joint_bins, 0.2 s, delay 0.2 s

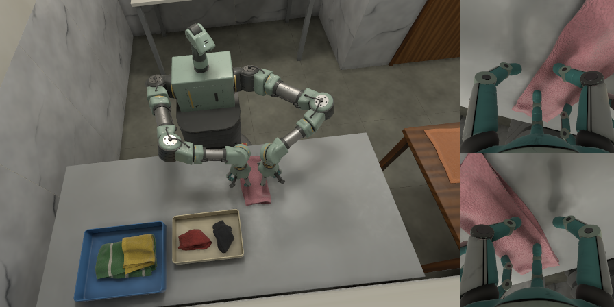R joints 98 -7 -104 85 -107 90 33, 435 129 828, 0 1 -100, -87 -50 -1, 59, tips 0 -38 147, 33 18 146, -32 19 147. L joints 107 50 -118 116 -111 85 9, 439 254 827, 0 -1 -100, 87 -50 0, 60, tips 0 38 147, 32 -19 147, -33 -19 147. Torso joints 263. Base. Camera 947 96 2029, -48 0 -88, 9 99 -5

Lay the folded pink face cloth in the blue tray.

127 128 127 128 127 127 129 107 128 128 128 128 128 128 128 128 128 126 128 128 127 127 127 128 108 128 128 128 128 128 128 128 128 128 128 128 128 128
